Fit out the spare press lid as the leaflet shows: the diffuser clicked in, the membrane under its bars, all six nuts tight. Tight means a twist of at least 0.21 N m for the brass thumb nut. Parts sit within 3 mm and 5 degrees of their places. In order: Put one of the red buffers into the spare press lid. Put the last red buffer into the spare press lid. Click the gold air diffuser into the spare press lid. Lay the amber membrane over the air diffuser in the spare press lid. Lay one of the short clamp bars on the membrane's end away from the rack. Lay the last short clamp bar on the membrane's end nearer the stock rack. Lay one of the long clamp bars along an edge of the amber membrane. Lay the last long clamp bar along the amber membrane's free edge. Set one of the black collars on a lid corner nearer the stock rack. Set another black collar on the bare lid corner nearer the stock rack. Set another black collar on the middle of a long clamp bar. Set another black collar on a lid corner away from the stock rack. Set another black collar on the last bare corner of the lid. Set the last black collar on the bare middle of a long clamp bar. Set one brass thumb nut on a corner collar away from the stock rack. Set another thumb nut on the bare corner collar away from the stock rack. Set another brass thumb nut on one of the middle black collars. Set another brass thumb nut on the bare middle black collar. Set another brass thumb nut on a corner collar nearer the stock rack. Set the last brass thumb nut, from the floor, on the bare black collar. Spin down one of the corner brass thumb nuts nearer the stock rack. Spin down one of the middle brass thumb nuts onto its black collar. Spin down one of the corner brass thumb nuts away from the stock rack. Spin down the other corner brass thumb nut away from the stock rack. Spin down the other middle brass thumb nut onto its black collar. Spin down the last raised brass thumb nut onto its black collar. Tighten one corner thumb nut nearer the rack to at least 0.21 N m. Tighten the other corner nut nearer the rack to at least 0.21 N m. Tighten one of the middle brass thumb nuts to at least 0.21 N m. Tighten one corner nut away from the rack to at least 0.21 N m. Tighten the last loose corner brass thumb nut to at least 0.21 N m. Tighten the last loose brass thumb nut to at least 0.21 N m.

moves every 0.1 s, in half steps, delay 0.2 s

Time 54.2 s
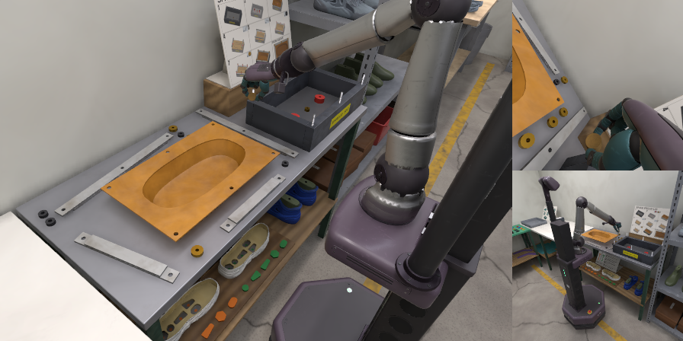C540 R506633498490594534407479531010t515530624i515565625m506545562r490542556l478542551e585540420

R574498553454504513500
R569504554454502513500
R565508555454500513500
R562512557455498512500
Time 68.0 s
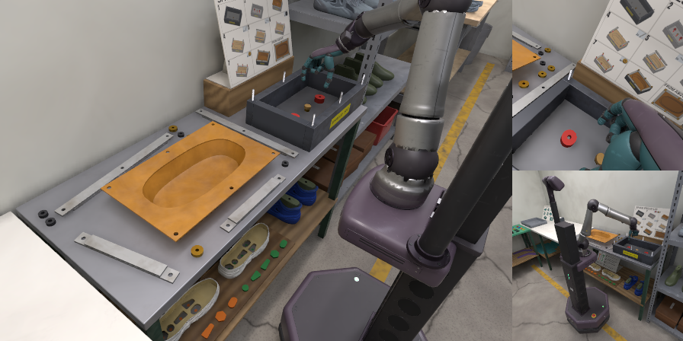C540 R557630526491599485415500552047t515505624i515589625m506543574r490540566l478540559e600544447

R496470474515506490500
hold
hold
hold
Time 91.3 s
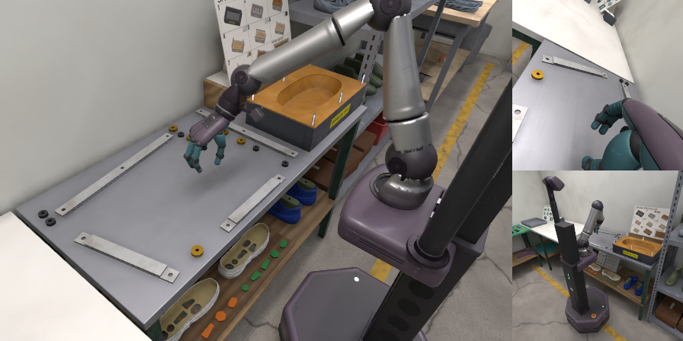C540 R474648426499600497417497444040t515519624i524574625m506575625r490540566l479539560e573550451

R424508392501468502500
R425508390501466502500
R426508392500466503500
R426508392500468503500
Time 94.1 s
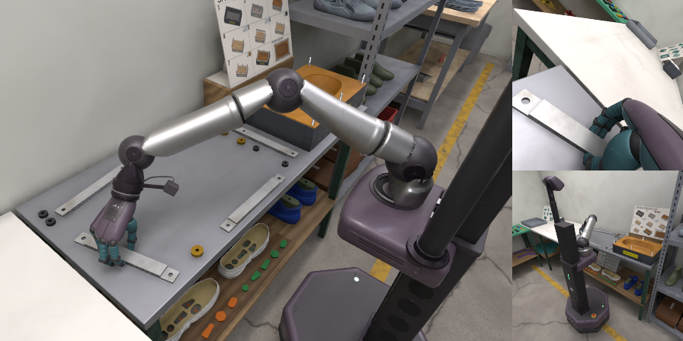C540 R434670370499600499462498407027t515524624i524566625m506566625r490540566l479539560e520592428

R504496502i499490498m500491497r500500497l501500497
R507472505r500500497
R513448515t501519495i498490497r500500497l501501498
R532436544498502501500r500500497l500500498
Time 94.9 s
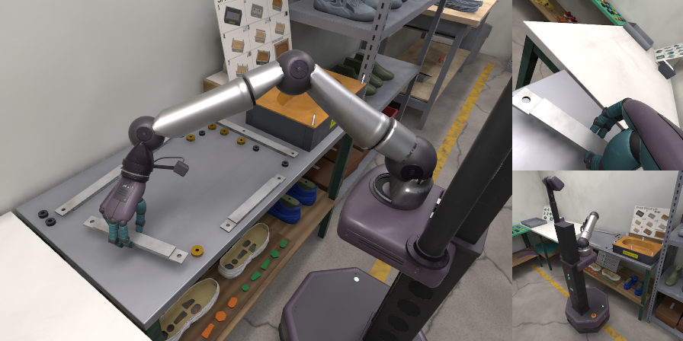C540 R440661379499600499461498408025t515526624i523566625m506566625r491539559l479539553e526584434

R576464601499506498500r500501499l500501499
R575466604
R577466603500506500500
R575466604502506499500r500501499l500501499
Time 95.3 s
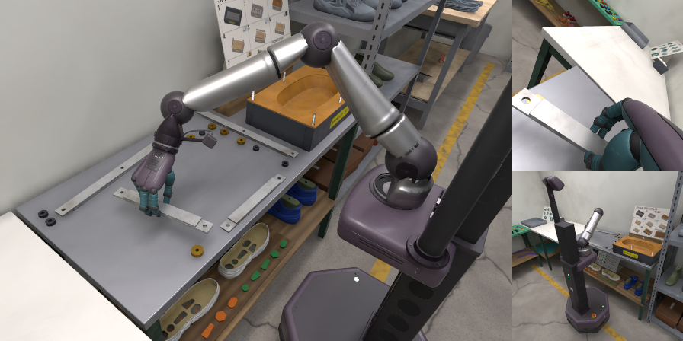C540 R453655397499600498458498409025t515526624i523566625m506566625r490541557l479540552e539572447

R576464601502506499500
R574466602
R576466601499504498500t502520495r500501499l500501500
R575466604499506498500
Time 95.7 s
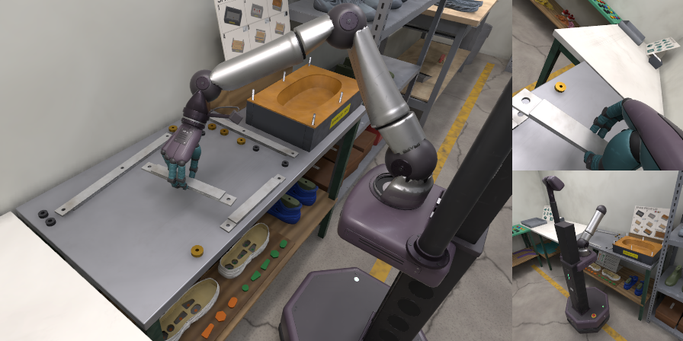C540 R466649416499600499455498411025t515526624i523566625m506566625r490542556l478541551e554564456

R575466604500506500500
R575466604500506500500
R574466602500506500500
R574468602
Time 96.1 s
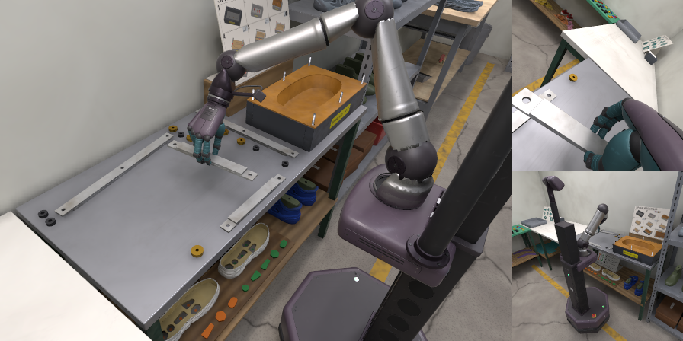C540 R479644434498600499452498412025t515526624i523566625m506566625r490542556l478542551e569558462

R574468602500504497500
R577468603500506497500
R575468604
R575470604500506500500
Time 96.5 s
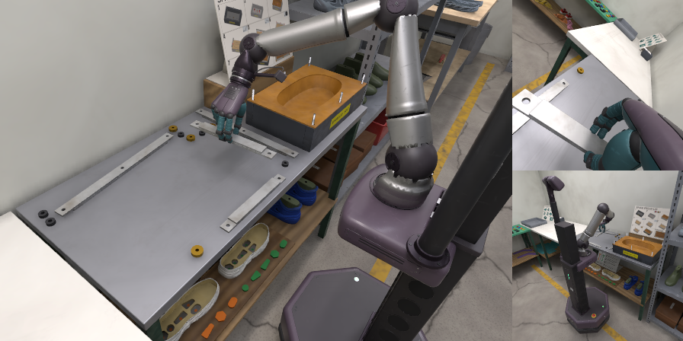C540 R492638452498600499449498414025t515526624i523566625m506566625r490542556l478542551e583554463

R574470602500506500500
R575470604502506499500
R574470602502506499500
R574470602
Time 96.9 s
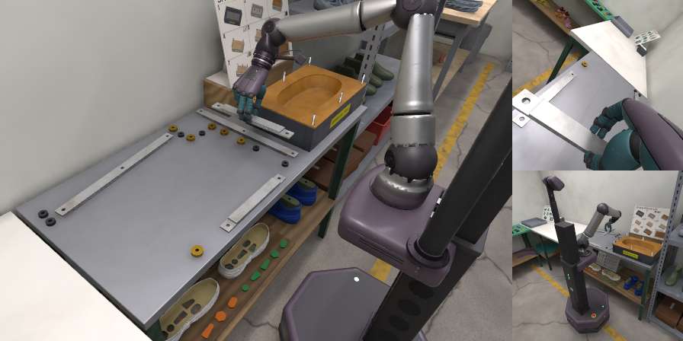C540 R505633471498600499446498416025t515526625i523566625m506566625r490542556l478542551e593553463

R574470602500504500500
R574472602500506500500
R573474598
R563480583500504497500
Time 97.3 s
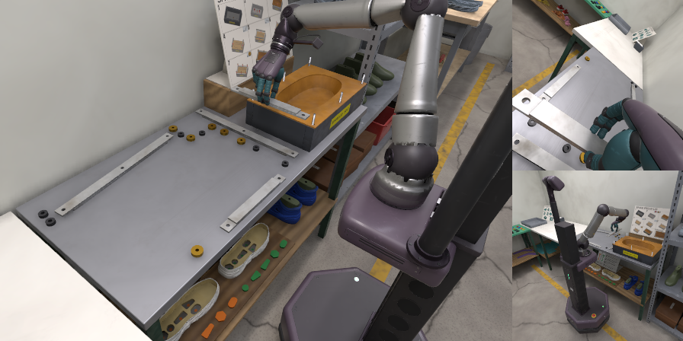C540 R518628489498600499443498418025t515526625i523566625m506566625r490542556l478542551e600553465

R549488563502504499500
R530496538
hold
hold
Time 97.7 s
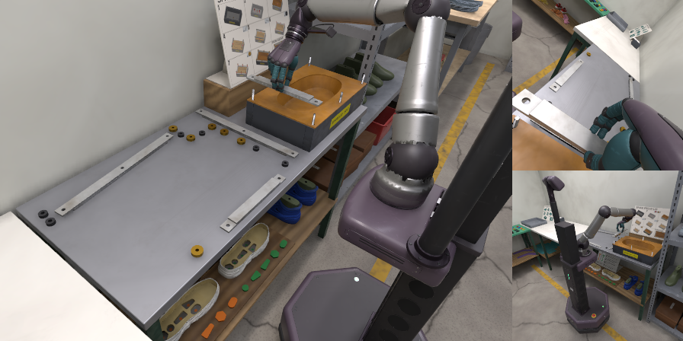C540 R528625503499600499441498419025t515526625i523566625m506566625r490542556l478542551e604556468

hold
R499516496499498498500t503519494i500491498r499501500
R498536494
R498550494497498500500
R499546496t501517495m499492497
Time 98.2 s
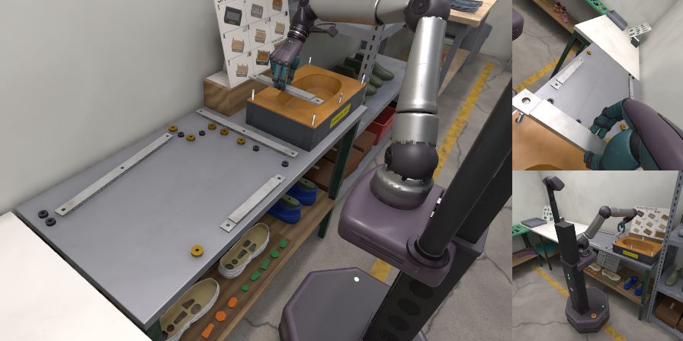C540 R529626505499600499441499419025t516526624i523566625m506566625r490543556l478542551e604556469

R502530496
Ri499491498
hold
hold
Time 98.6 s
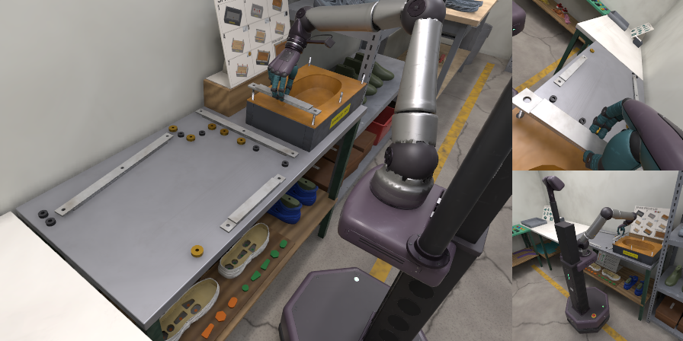C540 R529634504499600498442498419025t517526624i524566626m506566625r489543556l478542551e604559472

hold
R501500502499498498500
R500504503497494497500
R500508503
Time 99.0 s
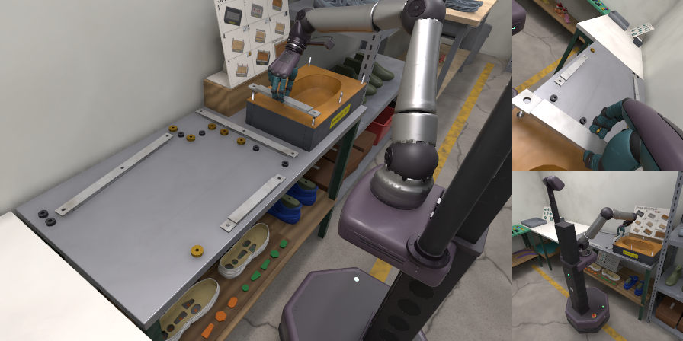C540 R529635504499600498441498419025t517526624i524566626m506566625r489543556l478542551e604559472

R500508500
R502508499
R503510497
R502510499
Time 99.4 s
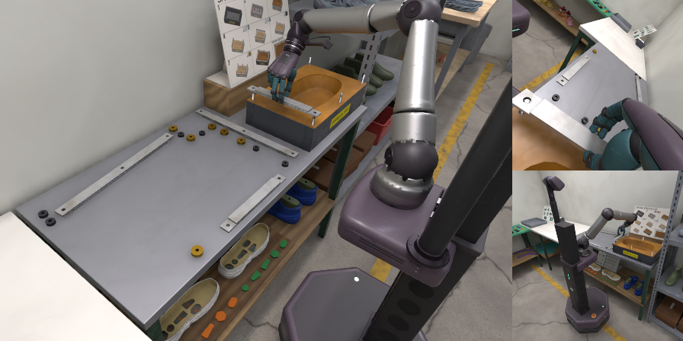C540 R529636505500600497444497417025t517526624i524566626m506566625r489543556l478542551e603560474

R500510497
R500510497t500516495
R500510497
R502510499
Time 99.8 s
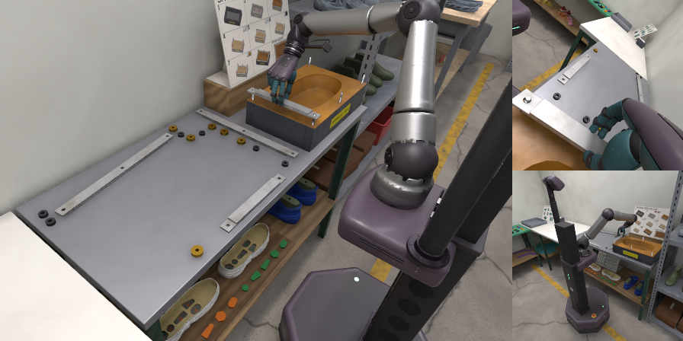C540 R529638505500600497444497417025t517526624i524566626m506566625r489543556l478542551e603561474

R502510499
R500510497
R500510497
R500510497
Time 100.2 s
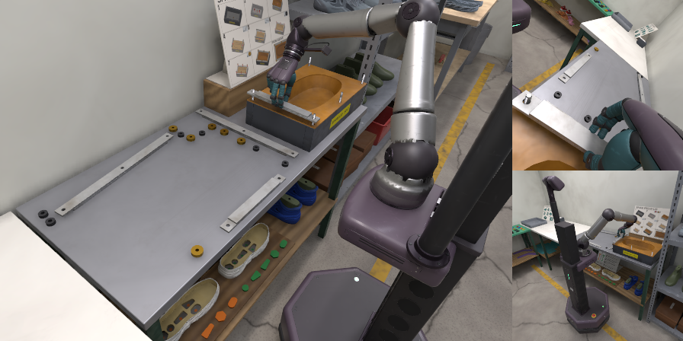C540 R529641504500600497444497417025t516526624i524566626m506566625r489543556l478542551e603562475

R500510497
R500510497
R502510499
R502510499
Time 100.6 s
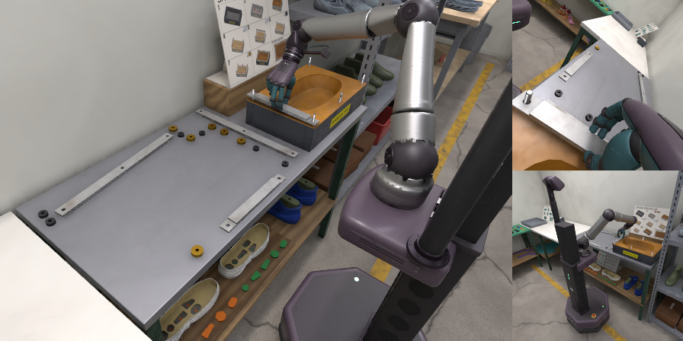C540 R529643504500600497444498418025t516526624i524566626m506566625r489543556l478542551e602562476

R502510499
R500506497
hold
hold
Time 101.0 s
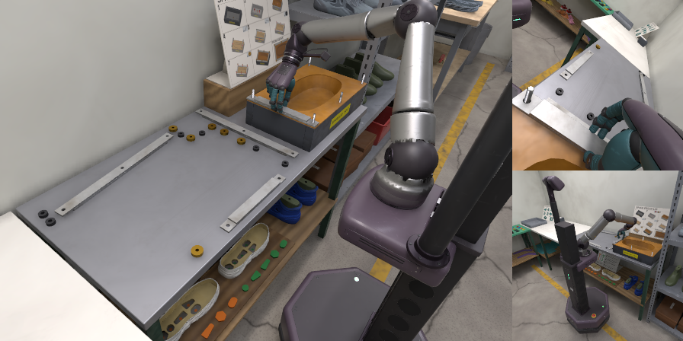C540 R529645504500600497444497417025t516526624i524566626m506566625r489543556l478542551e602563477

Rt500509498i499496499m500497499
Rt500501500i500501500m500501500
R502498499t500498500i500502500m500502500
Rt500496500i500504500m500504500
Rt500495500i500508500m500506500r500499502l500499501e516512510
Rt499496500i500506500r500500504l501498505e535530525
Rt499499500r500499504l500499503e550546537
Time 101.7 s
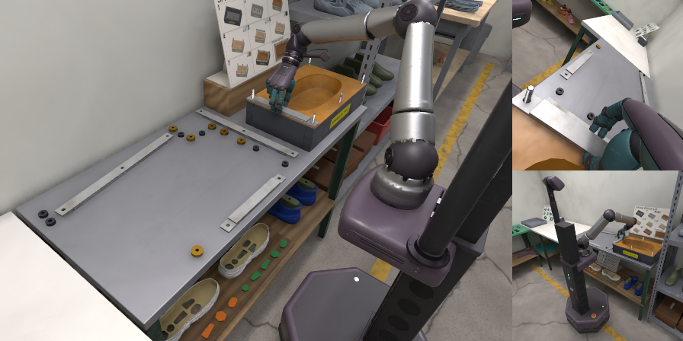C540 R529645504500600497444497417030t516523624i524568626m506568625r489543556l478542551e602563477

R502498499r501497504l501499505e552554540
Ri500499499r501497504l501499504e551560541
Rr500499505e546566542
Re543574542
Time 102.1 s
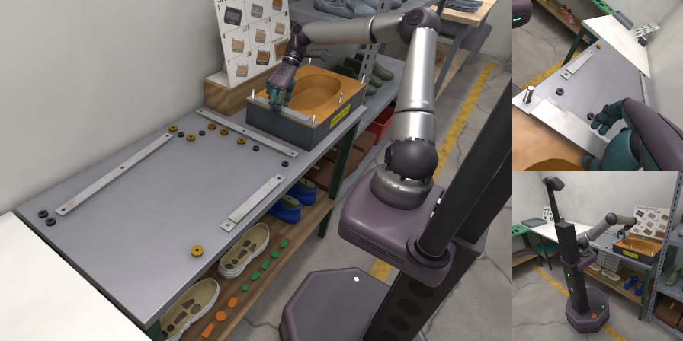C540 R529645504500600497444498417039t515520624i524574626m506573625r490541561l478540555e609570482

Rl500500501e538578539
Re532582538
Re525586536
Re521592534
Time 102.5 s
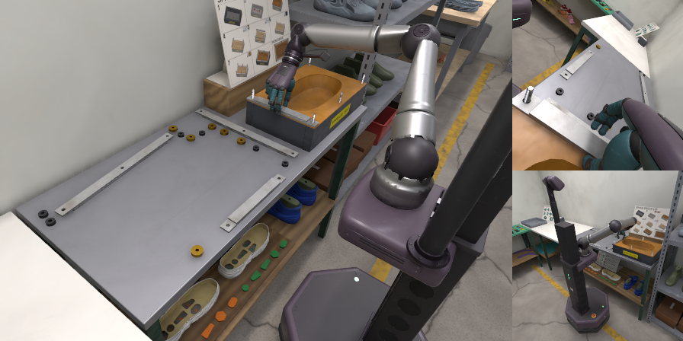C540 R529645504500600497444498417038t515520624i524573625m506573625r490540566l479539559e617582489

Re514598532
Re506598529
Re498600525
Re490600522
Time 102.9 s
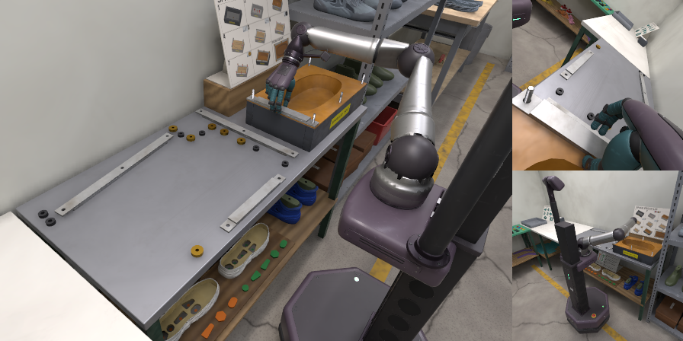C540 R529645504500600497444497417038t515520624i524573625m506573625r490540566l478539559e621598495

R499490493500502500500t500499500i500501500m500502500e487582516
R499474483500508500500e495538507
R496466467500518500500
R490476445500528500500
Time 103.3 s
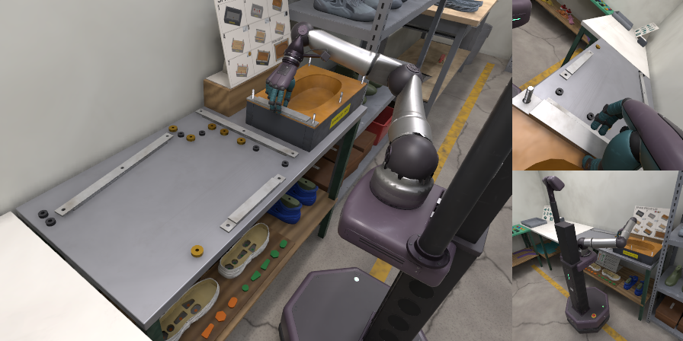C540 R528645504500600497443497418038t515520624i524573625m506573625r490540566l478539559e620615499

R486490428500538500500
R482500418500542500500e547484484
R483504415501544502500e545482482
R483506415501544502500e540476482
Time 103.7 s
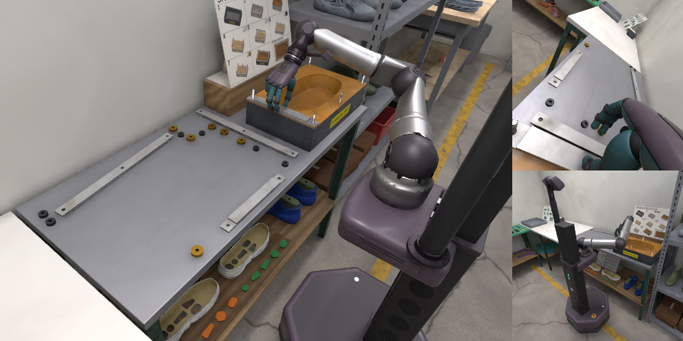C540 R527641496500600497432498427040t515519624i524574625m506575625r490540566l478539559e625614498

R483504415500544503500
R484504416500544503500
R484506416500544500500
R484508416500544500500e512428474
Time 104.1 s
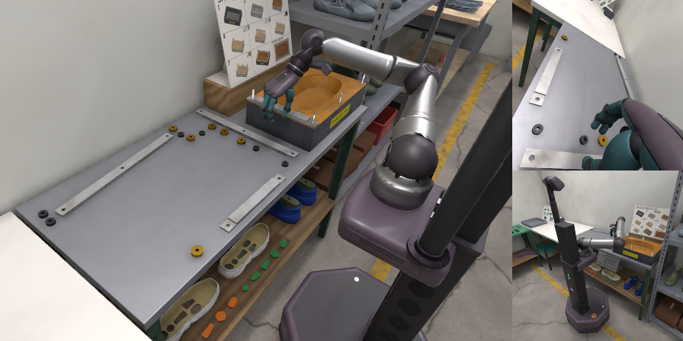C540 R523642482499600498415498448040t515519624i524574625m506575625r490540566l478539559e632610495

R484510416500544500500
R482510418500544503500
R484512416500544503500
R484514416500544500500e465374443
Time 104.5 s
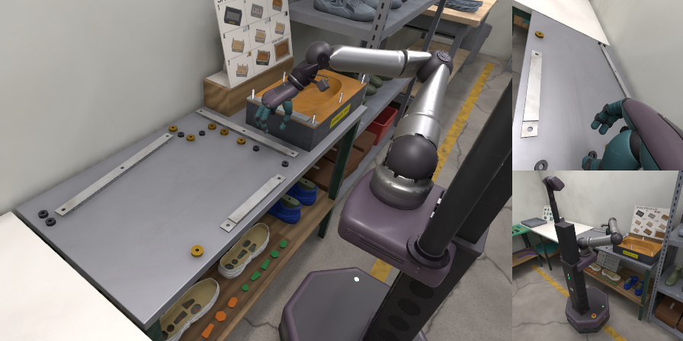C540 R520643467499600499404498473040t515519624i524574625m506575625r490540566l478539559e634597490

R484514416500544500500e449366431
R482516418500544500500
R482516418498544501500
R484518419498544501500e412384397
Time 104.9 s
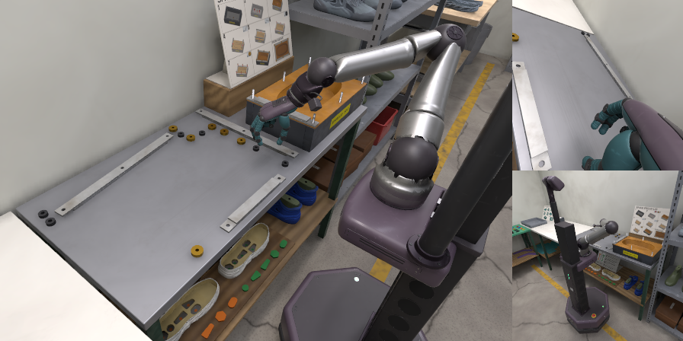C540 R517646453498600500400498500040t515519624i524574625m506575625r490540566l478539559e628575481

R484518419500544500500e403404396
R484520419500546500500e399418391
R482518421500544500500
R485516426500542500500
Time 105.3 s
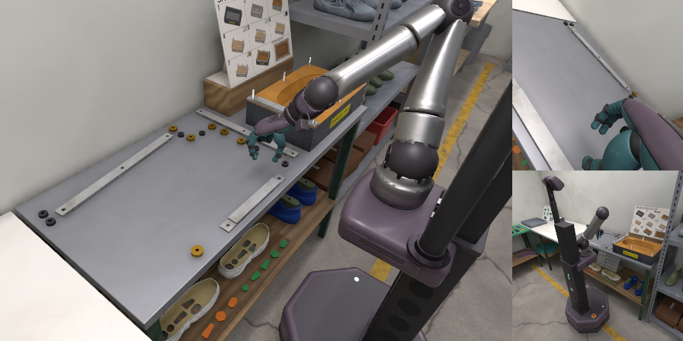C540 R514649439499600500403499526040t515519624i524574625m506575625r490540566l478539559e613553463

R485516434500538503500e414470426
R489524447500532503500e415492462
R492532462498522501500e418506493
R496526480500512500500e443508501
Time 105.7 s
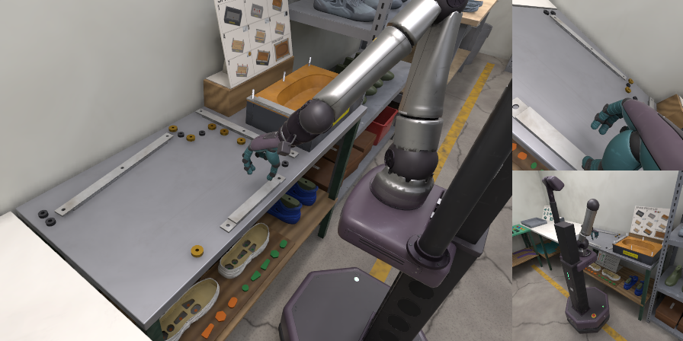C540 R511652426499600501413499550040t515519624i524574625m506575625r490540566l478539559e596543444

R499514490
hold
hold
hold
